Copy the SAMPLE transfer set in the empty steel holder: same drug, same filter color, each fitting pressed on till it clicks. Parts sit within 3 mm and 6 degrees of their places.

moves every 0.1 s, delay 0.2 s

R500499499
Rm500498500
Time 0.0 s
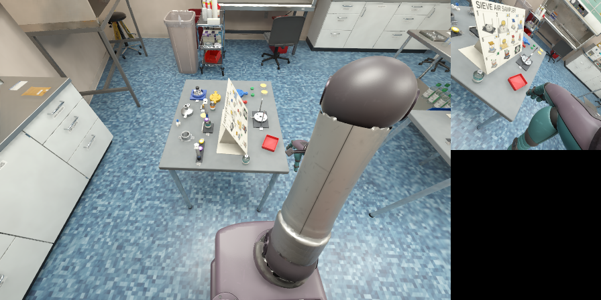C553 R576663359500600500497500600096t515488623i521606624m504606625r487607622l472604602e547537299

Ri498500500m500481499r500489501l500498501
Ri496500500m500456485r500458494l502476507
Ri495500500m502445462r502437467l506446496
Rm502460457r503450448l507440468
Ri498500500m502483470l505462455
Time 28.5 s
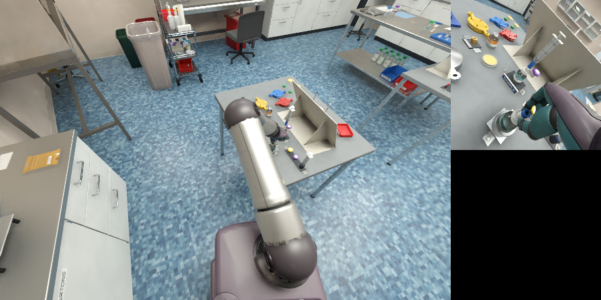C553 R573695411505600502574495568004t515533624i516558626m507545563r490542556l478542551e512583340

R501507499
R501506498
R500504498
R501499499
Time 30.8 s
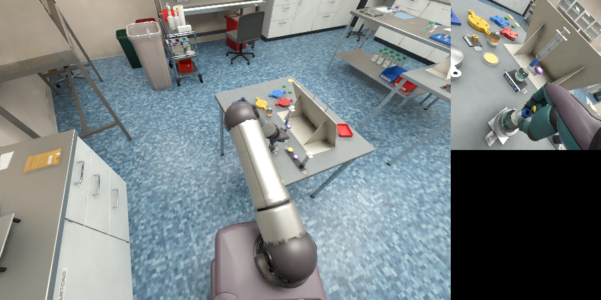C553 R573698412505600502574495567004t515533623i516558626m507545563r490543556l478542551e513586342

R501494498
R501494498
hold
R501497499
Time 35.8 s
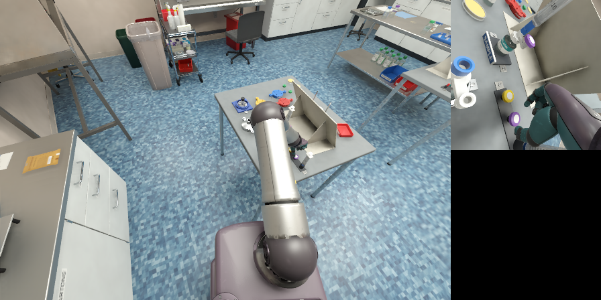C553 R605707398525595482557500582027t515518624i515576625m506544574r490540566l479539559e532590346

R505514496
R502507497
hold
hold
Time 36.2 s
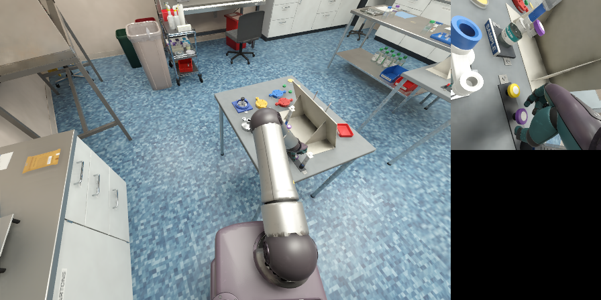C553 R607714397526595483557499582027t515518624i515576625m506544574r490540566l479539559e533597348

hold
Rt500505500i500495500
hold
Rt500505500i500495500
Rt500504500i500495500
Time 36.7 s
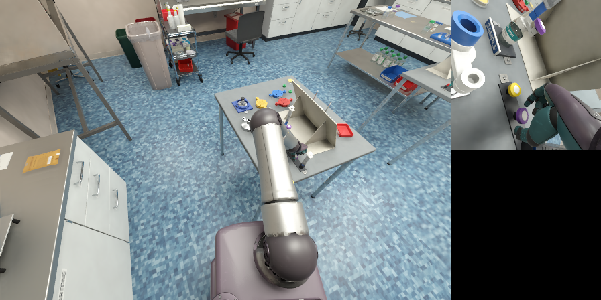C553 R607715396526595483557499582025t515519624i515575625m506544574r490540566l479539559e533598348

Rt500503500i500495500
Rt500503500i500495500
Rt500499500i500495500
Rt500504499i500495499
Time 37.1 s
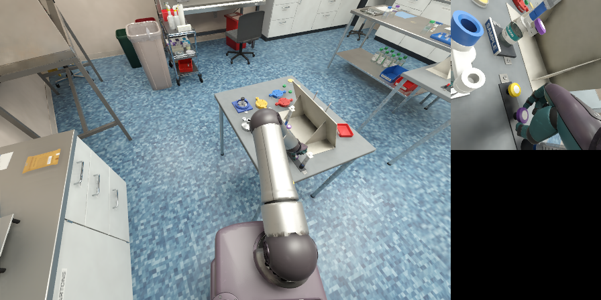C553 R607715396526595483557499582017t515525624i515569626m506544574r490540566l479539559e533598348

Rt501510498i501491497m500500497r500500497l500500498
Rt502516496i502488496l501500497
Rm500500497r500500497
Ri501487497m500500497r500500497l501501498
Rt501514497m500500497r500500497l501500498
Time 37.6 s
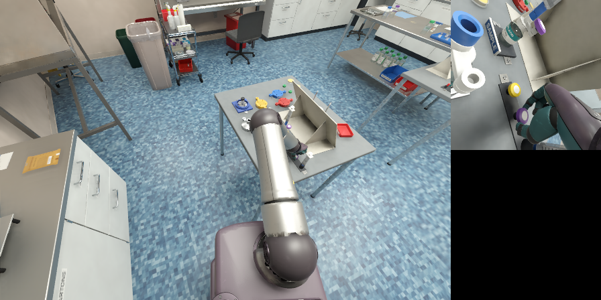C553 R607715396526595483557499582015t515525624i516566625m506544572r490540564l479539558e533598348

Rm500500497r500500497l500500498
hold
Ri502486496m500500497r500501497l500500498
hold
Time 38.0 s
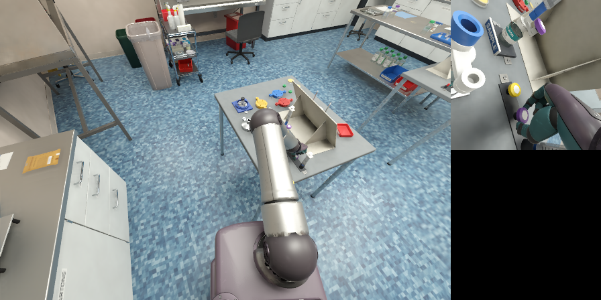C553 R607715396526595483557499582014t515526624i515567625m506544568r490540560l479540555e533598348

R500495500m500500497r500501498l500501498
R499487500
R494477501500501500500m500501498r500501498l500501499
R486469503
R475463506500502500500
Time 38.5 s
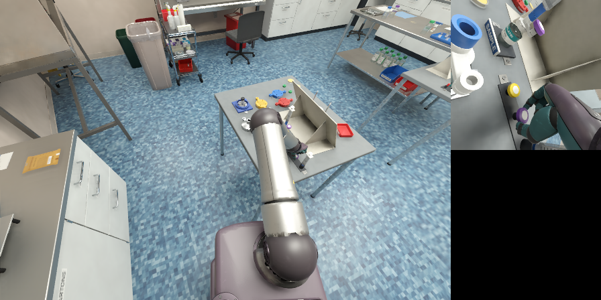C553 R607713396526595483557499582014t515526624i515566625m506544564r490541558l478541552e533597348

R464460508r499501499l500501499
R456459509500503500500
R451460510500503500500
R450462510499503500500
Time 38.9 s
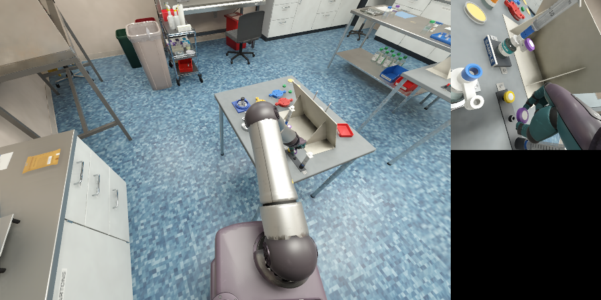C553 R600702398525595483558499581015t515526624i515566625m506545563r490542556l478541551e526588345

R452465510499503500500
R458473508
R468484506500502500500
R479494504
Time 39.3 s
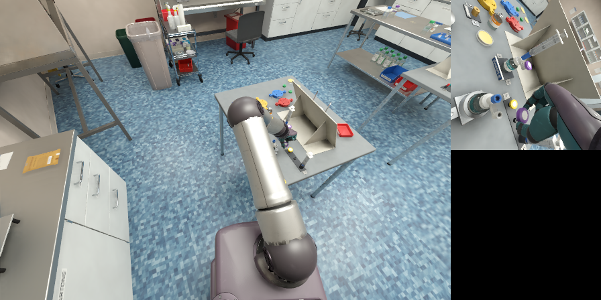C553 R584690402525595482561499579015t515526624i515566625m506545563r489543556l478542551e513581339

R489498502500501500500
hold
hold
Rt500514496m500500499
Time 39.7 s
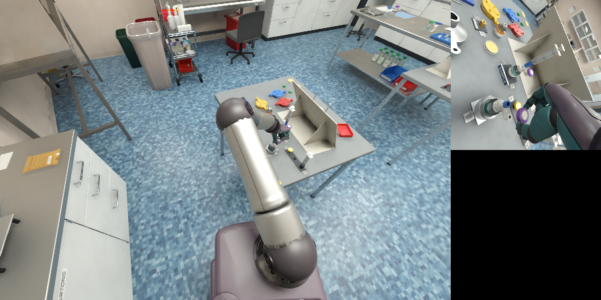C553 R576686404525595481563499578015t515526624i515566625m506545563r489543556l478542551e507579336

hold
R501500499
R501502499
R501504498500500501500
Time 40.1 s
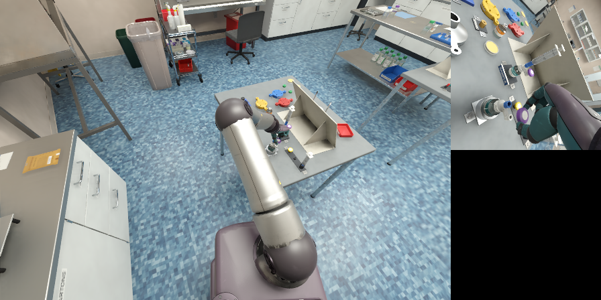C553 R575686404525595481563499578014t514526624i515566625m506545563r489543556l478542551e506580336

R501506498501500501500
R501507498
R501507497501500501500
R501507497
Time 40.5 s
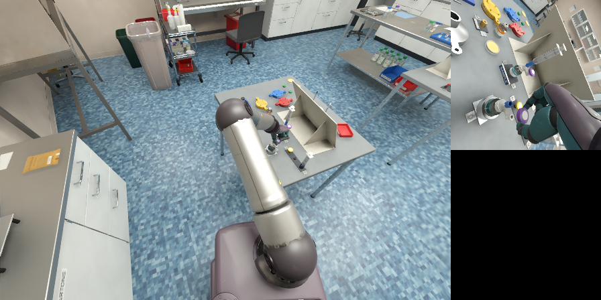C553 R575687404524595481563499578014t514526624i515566625m506545562r489543556l478542551e507580336

R501506498501500501500
R501507498
R501507499
R501507499
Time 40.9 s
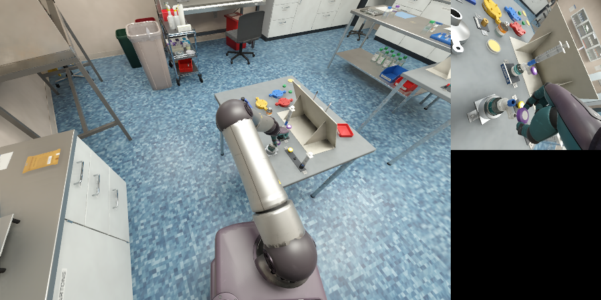C553 R575690404523596482563499578014t514526624i515566625m506545562r489543556l478542551e507581337

R500507499
R500507499
R500507499
R501505499
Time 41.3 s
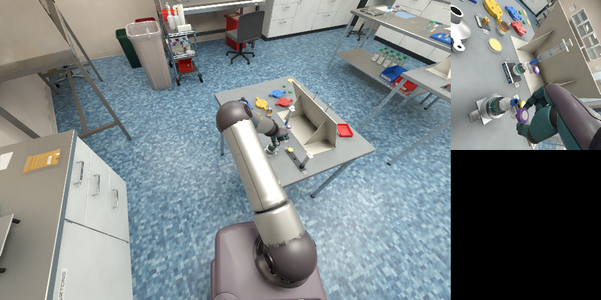C553 R575692404523596482563499578014t514526624i515566625m506545562r489543556l478542551e507583338

hold
R501499499
hold
hold
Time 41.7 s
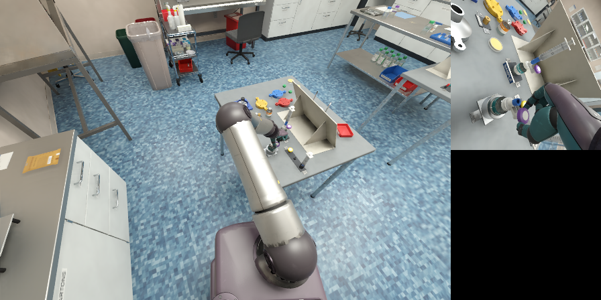C553 R575693404523596483563499578015t513526624i515566625m506545562r489543556l478542551e507584339

hold
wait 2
R501501499t503518496i503483495m500500501r500500501
Rt504529490i505472489l501499501
R501503499t506537484i507465483
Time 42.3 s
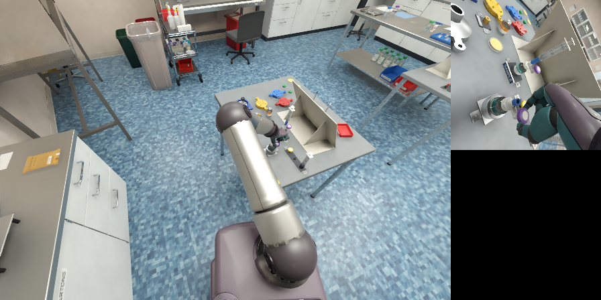C553 R575693404523596483563499578015t513526624i515566625m506545562r489543556l478542551e507584338

R501506499
R501508499t506538483i507463482r500501499l500501499
R501509499t506538484
R500510499
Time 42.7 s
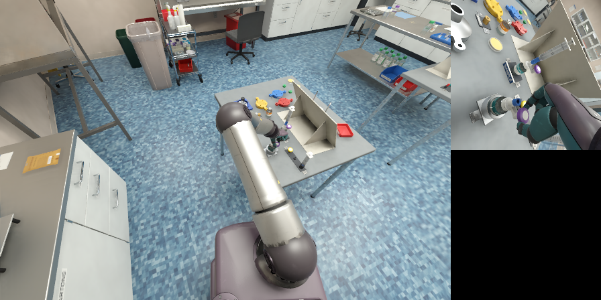C553 R575694404523596483563499578013t514527624i515566625m506545563r490542557l478541552e507584339

hold
R500509498
R500508498
R500505498
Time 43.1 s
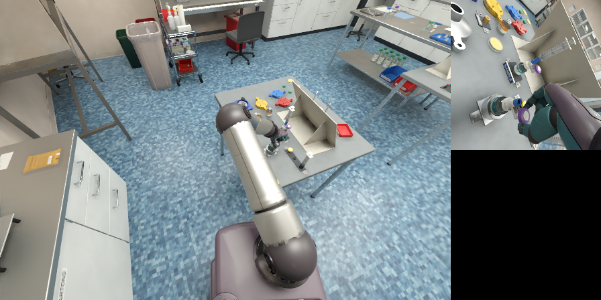C553 R575694405523596483563498578013t512527624i515565625m506545563r490543556l478542551e507585340

R500501498
R501498498
R501495498
R501494498
R501494498
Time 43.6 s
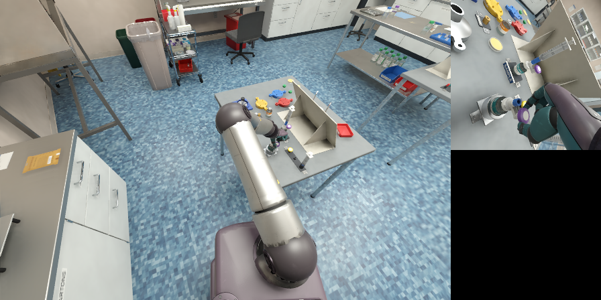C553 R575694404523596483563499578013t512527624i515566625m506545563r490543556l478542551e506585339

hold
hold
Rt504538483m500500499
hold
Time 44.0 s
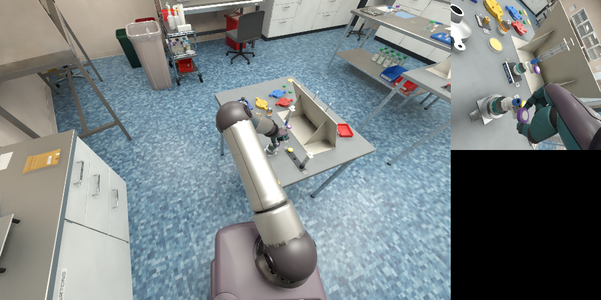C553 R575692404523596482563499578013t514527624i515565625m506545563r490543556l478542551e507583338

hold
hold
R501501499
R501504499
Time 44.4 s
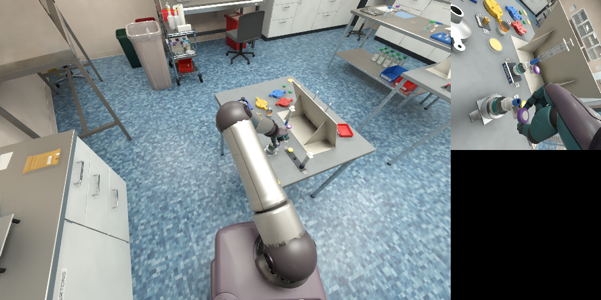C553 R575692404523596482563499578013t513527624i515565625m506545562r490543556l478542551e507583338

hold
hold
hold
hold
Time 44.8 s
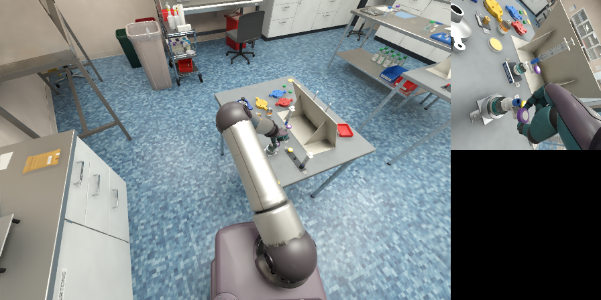C553 R575693404523596483563499578013t513527624i515565625m506545562r490543556l478542551e507584338

Rt503529489i505471488
Rt501510498i502490498
Rt500499500i499501500
Rt500497500i498503500
Rt500496500i499505500
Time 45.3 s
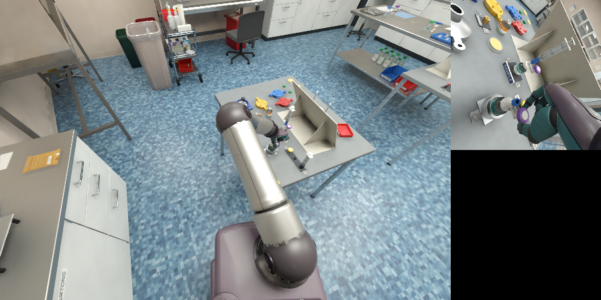C553 R575693404523596483563499578014t513527624i517566625m506545562r490543556l478542551e507584338

Rt501493500i499507500m500499505r500498504l501498503
Rt502495500i500505500m500499506r500499503l500499503
Ri500502500m500500506r500498507l501498505
Rt501500500m500500506r500500504l500499503
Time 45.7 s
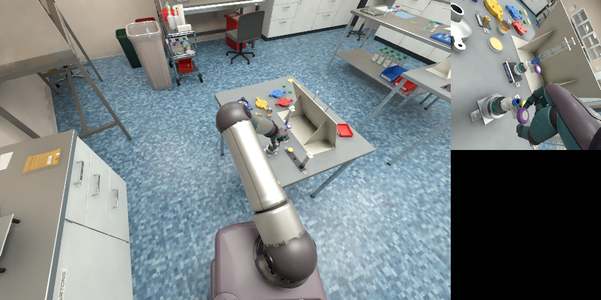C553 R575693404523596482563499578021t513522624i515572626m506544563r490543557l478542551e507584338

Rm500500506r500500504
Rt501501500r500500502l500500502
Rr500500502
Rr500500502
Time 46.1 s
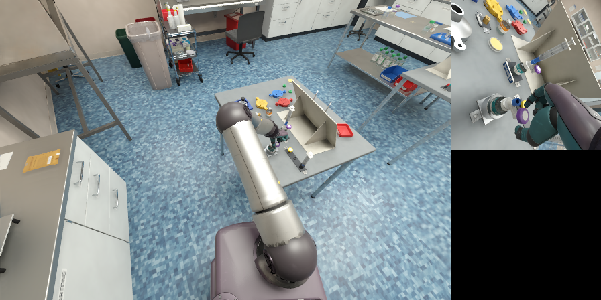C553 R575693404523596482563499578025t514519624i515574626m506543572r490541563l478540556e507584338

Rl501500502
Rr500499501
R501494499t500503500i500496499
R502484498t501509499i501490498m500500498r500499499l500500499
R509475494501502502500t500504500i500496500m500500501r500499500l500499500
R522470486503506504500t500498501i500502501m500500501r500500501
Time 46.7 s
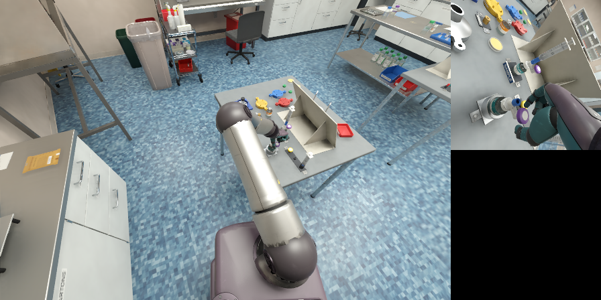C553 R575693404523596482563499578023t515520624i515573625m506544574r490540566l479540559e507584338

R537470477506510505500t499496501r500500501
R548472471508512507500
R555475467509514508500t500499500
R558478465509515509500
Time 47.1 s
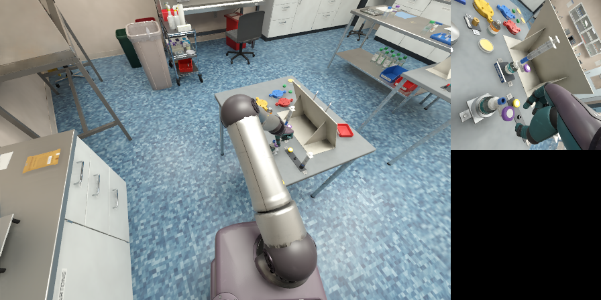C553 R581685400519597484567499574020t515522625i515571626m506543574r490540566l479539559e511575336

R557480466509515508500
R554482467508514508500
R548484471507512507500
R540486475506510506500
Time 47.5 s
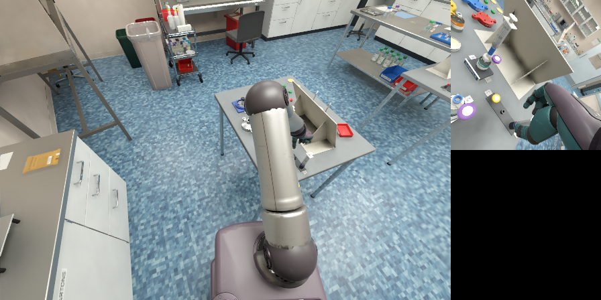C553 R598677390508599492578498562021t515522625i515572626m506544574r490540566l479539559e527564333

R529490482505507504500
R516494489
hold
hold
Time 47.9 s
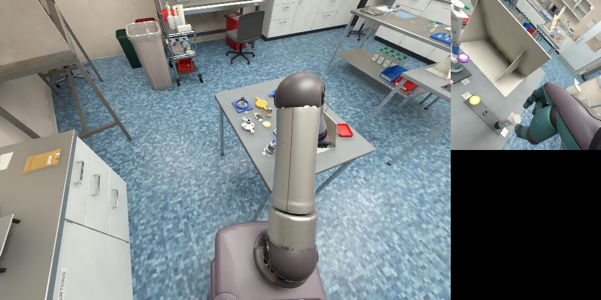C553 R611673382501600499585500552021t515522625i515572626m506544574r490540566l479539559e541557328

hold
hold
R501508499
R501517499
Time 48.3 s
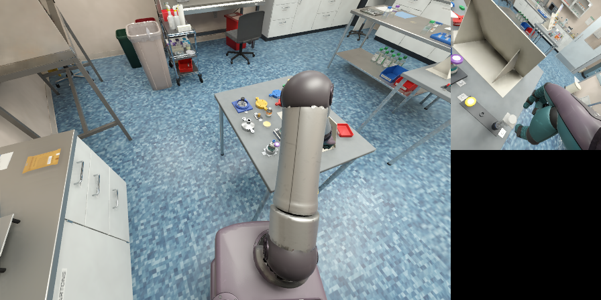C553 R613672381500600500586500551021t515522625i515572626m506544574r490540566l479539559e543556327

R501527499
R500531500500499500500
R500529499
R500524499
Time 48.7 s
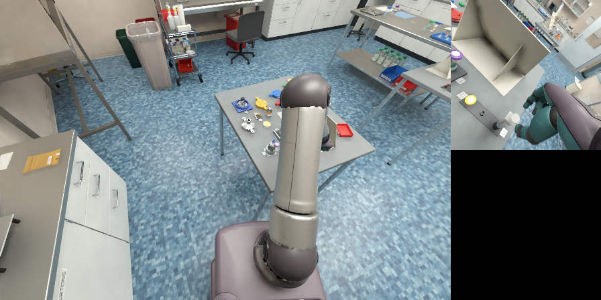C553 R613678381500600500586500551021t515522625i515572626m506544574r490540566l479539559e544559329

R500515499
hold
hold
hold
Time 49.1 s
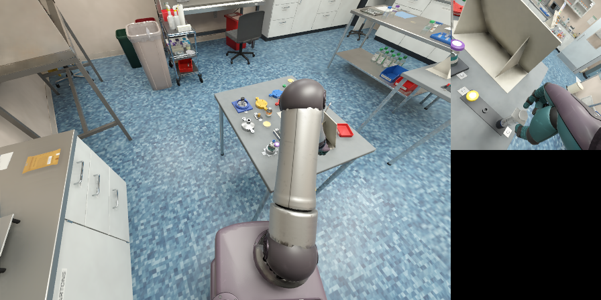C553 R613686381500600500585500552021t515522625i515572626m506544574r490540566l479539559e546565333

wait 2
Rt500506500i500495500
hold
Rt500506500i500494500
Rt500505500i500494500
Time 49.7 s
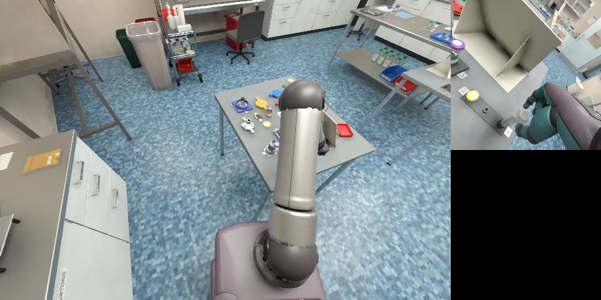C553 R613686381500600500585500552017t515524625i516569626m506543574r490540566l479539559e546565334

Rt500505500i500494500
Rt500505500i500494500
Rt500505500i500494500
Rt500503499i500496499
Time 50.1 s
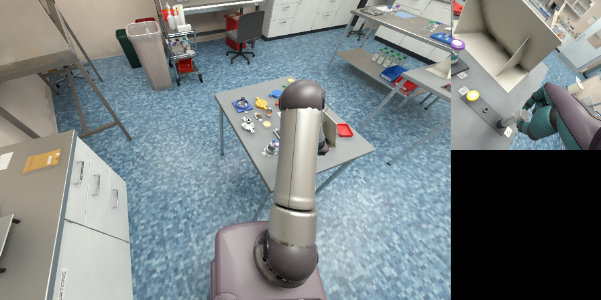C553 R613686381500600500585500552008t515531625i516563626m506544574r490540566l479539559e546565334

Rt500507497i501492497m500500498r500501498l500501499
Rt501508497m500500497r500500497l501501498
Rt501512497i502490497m500500497r500500497l501501497
Rt501513497i502489497m500500497r500500497
Rt501513497i502488497m500500497r500500497l500500498
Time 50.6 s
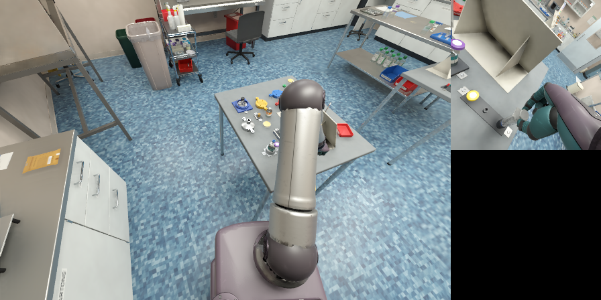C553 R613686381500600500585500552005t515532624i516559625m506544573r490540564l479539558e546565334

Rt501514496i502487496m500500497r500500497l500500498
hold
Ri502486495m500500497r500501497l500501498
hold
